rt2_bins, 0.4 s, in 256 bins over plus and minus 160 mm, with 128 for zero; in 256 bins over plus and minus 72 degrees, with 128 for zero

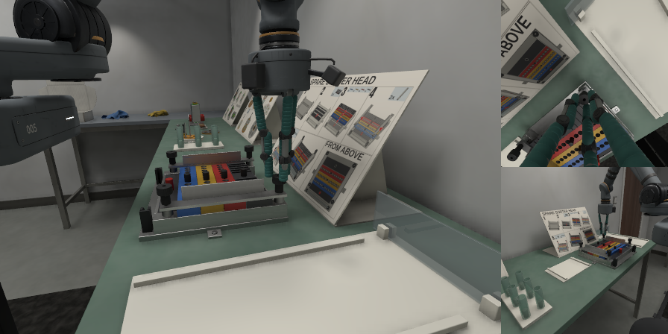R 526 -18 98, 1 -1 -100, 3 -100 1, 23. Base. Camera 374 -453 248, 21 93 -30, 97 -23 -2

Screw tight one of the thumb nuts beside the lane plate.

0 128 128 131 128 128 169 180 128 128 128
